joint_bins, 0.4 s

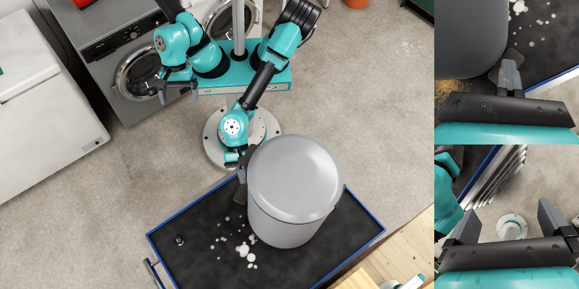R joints -26 1 114 -39 50 -132, 517 -210 294, 50 0 -87, -8 -100 -5, 94. L joints -27 41 103 -94 39 -83, 730 -21 118, 73 10 -67, 2 -99 -13, 0. Camera 1173 -33 1227, -46 -6 -89, 2 100 -7

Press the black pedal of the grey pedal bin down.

128 128 128 128 128 128 255 134 139 121 114 127 138 0
